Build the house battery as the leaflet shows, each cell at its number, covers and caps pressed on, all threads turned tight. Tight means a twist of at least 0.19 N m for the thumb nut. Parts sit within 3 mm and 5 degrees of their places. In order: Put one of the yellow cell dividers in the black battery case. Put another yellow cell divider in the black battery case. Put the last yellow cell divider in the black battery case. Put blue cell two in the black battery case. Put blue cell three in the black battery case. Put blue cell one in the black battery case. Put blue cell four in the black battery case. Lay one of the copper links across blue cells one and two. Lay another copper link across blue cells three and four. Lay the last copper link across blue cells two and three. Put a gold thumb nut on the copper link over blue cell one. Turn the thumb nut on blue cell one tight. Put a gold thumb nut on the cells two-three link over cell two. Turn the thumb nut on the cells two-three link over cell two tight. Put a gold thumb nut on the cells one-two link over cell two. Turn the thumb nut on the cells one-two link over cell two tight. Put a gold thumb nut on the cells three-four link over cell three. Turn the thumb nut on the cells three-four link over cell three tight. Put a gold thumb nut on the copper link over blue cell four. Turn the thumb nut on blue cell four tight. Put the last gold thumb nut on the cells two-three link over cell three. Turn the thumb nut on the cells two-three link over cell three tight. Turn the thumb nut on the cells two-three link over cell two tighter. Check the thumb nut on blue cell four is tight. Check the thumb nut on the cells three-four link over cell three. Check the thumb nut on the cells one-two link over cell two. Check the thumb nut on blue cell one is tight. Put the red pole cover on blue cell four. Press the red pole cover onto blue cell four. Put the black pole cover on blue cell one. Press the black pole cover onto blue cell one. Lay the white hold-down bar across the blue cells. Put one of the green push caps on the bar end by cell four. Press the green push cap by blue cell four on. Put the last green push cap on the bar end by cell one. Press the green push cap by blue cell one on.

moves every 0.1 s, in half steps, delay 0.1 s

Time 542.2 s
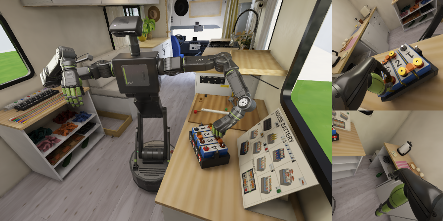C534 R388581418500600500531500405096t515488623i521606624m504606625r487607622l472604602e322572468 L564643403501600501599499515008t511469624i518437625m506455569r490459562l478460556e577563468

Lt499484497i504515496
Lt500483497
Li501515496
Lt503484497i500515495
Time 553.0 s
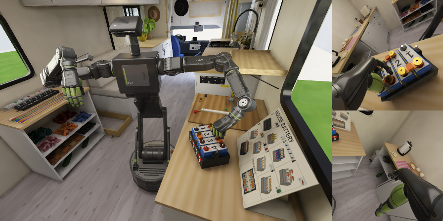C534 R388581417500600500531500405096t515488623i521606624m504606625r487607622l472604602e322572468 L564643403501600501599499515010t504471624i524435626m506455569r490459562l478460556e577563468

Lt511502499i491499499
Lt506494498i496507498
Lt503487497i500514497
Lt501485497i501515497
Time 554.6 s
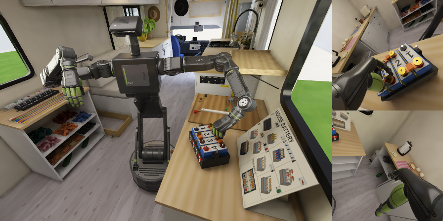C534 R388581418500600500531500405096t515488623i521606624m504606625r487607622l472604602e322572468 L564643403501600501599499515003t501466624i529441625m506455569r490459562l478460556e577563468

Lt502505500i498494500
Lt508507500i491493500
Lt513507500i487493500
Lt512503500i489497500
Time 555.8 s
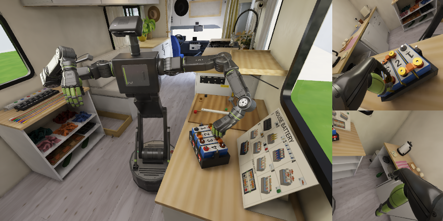C534 R388581418500600500531500405096t515488623i521606624m504606625r487607622l472604602e322572468 L564643403501600501599499515009t512470624i518437626m506455569r490459562l478460556e577563468

Lt498483496i504515495
Lt499483497i503516496
Lt500482497
Li499515495
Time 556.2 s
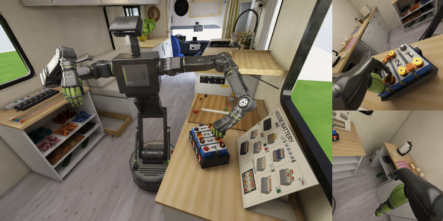C534 R388581418500600500531500405096t515488623i521606624m504606625r487607622l472604602e322572468 L564643403501600501599499515004t505467624i525440626m506455569r490459562l478460556e577563469

Lt497497500i503502500
Lt495500500i504499500
Lt496501500i504497500
Lt499503499i500495499
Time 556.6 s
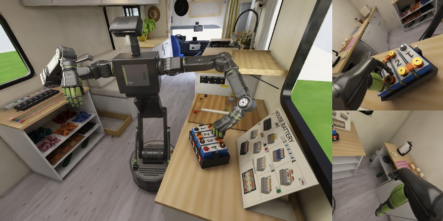C534 R388581417500600500531500405096t515488623i521606624m504606625r487607622l472604602e322572468 L564643403501600501599499515003t500466625i529441626m506455569r490459562l478460556e577563468

Lt506506499i494493499
Lt511507499i488493500
Lt513506500i487495500
L499498503t510500500i492501500
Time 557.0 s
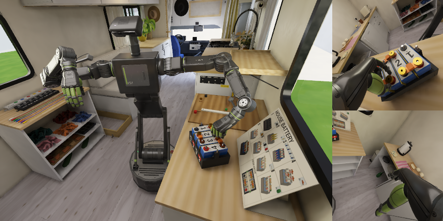C534 R388581417500600500531500405096t515488623i521606624m504606625r487607622l472604602e322572468 L564643403501600501599499515014t510473624i519432625m506455569r490459562l478460556e577563468

Lt505492499i497508499
Lt503485497i501514497
Lt499485496i502516496
Lt498486496
Li503515496
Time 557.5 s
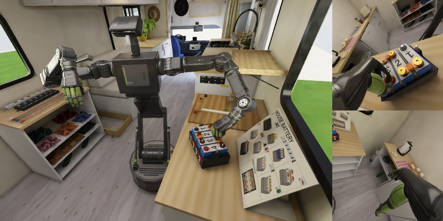C534 R388581418500600500531500405096t515488623i521606624m504606625r487607622l472604602e322572468 L564643403501600501599499515009t514470624i516436625m506455568r490459562l478460556e577563468

Lt498486497
Lt498485497i504515496
Lt497484497i503516496
Lt498483496i503516495
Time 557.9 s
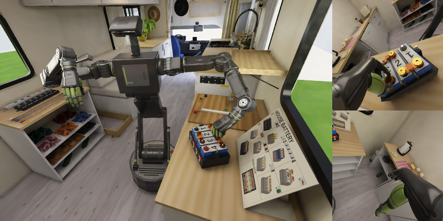C534 R388581418500600500531500405096t515488623i521606624m504606625r487607622l472604602e322572468 L564643403501600501599499515008t510469624i520437626m506455569r490459562l478460556e577563468

Lt499483496i501516495
Lt502483497i500516495
Lt497497500i503503500
Lt497500500i503500500
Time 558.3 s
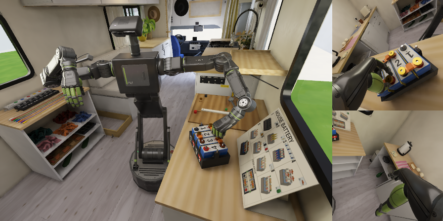C534 R388581417500600500531500405096t515488623i521606624m504606625r487607622l472604602e322572468 L564643403501600501599499515001t503465624i527442625m506455569r490459562l478460556e577563468

Lt496502500i504498500
Lt498503500i502497500
Lt503505500i497494500
Lt509507500i490493500
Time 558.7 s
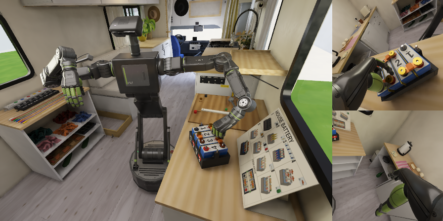C534 R388581417500600500531500405096t515488623i521606624m504606625r487607622l472604602e322572468 L564643403501600501599499515005t500468624i531439626m506455569r490459562l478460556e577563468

Lt513506500i486494500
Lt511503500i489498500
Lt507495499i495505499
Lt503488497i499513497
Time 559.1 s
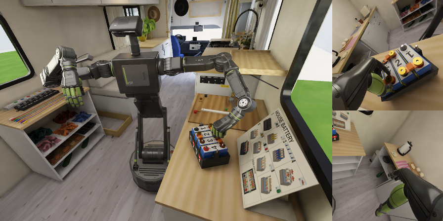C534 R388581417500600500531500405096t515488623i521606624m504606625r487607622l472604602e322572468 L564643403501600501599499515014t514473624i516433626m506455568r490459562l478460556e577563468

Lt502485496i502516496
Lt498487497
Li503514496
Lt497486497i503514496
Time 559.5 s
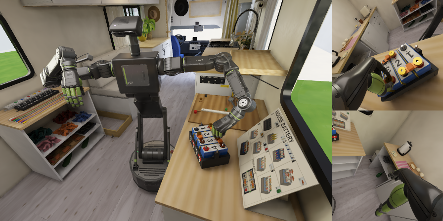C534 R388581417500600500531500405096t515488623i521606624m504606625r487607622l472604602e322572468 L564643403501600501599499515009t515469624i516436625m506455568r490459562l478460556e577563468

Li504515496
Lt498485496
Lt499484497i503515496
Lt500484497i501516495
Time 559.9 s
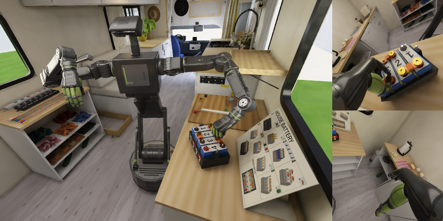C534 R388581418500600500531500405096t515488623i521606624m504606625r487607622l472604602e322572468 L564643403501600501599499515007t509468624i521437626m506455568r490459562l478460556e577563468

Lt502484497
Lt504484497i499515495
Lt497499500i503501500
Lt495501500i505499500
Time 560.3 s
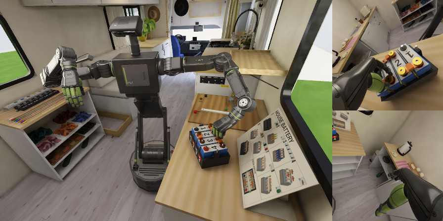C534 R388581418500600500531500405096t515488623i521606624m504606625r487607622l472604602e322572468 L564643403501600501599499515002t503465624i526441625m506455569r490459562l478460556e577563468

Lt496503500i503497500
Lt500505500i499495500
Lt507507500i493493500
Lt513507500i488493500
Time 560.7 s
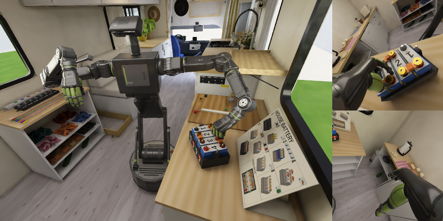C534 R388581418500600500531500405096t515488623i521606624m504606625r487607622l472604602e322572468 L564643403501600501599499515007t500469624i529438626m506455569r490459562l478460556e577563468

Lt513505500i488495500
Lt508498499i492502499
Lt504490498i498510498
Lt502485497i501516497
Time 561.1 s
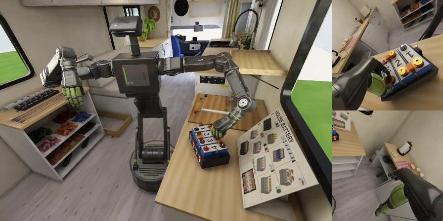C534 R388581417500600500531500405096t515488623i521606624m504606625r487607622l472604602e322572468 L564643403501600501599499515013t514472624i516434625m506455568r490459562l478460556e577563468

Lt499486497i502515497
Lt498487497i502514496
Li503514496
Lt498486496i504514495
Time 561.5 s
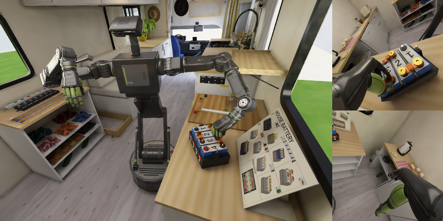C534 R388581418500600500531500405096t515488623i521606624m504606625r487607622l472604602e322572468 L564643403501600501599499515009t514469624i516436626m506455568r490459562l478460556e577563468

Lt498485496i504515495
Lt498484497i503515496
Lt499483497i502515496
Li501515496
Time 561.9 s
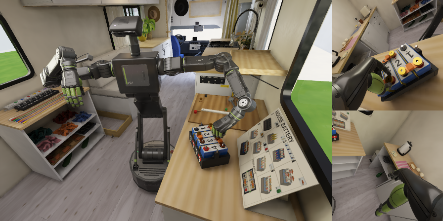C534 R388581418500600500531500405096t515488623i521606624m504606625r487607622l472604602e322572468 L564643403501600501599499515006t507468624i522438626m506455569r490459562l478460556e577563468

Lt502483497i500515495
Lt497497500i503503500
Lt496500500i504500500
Lt496502500i505498500
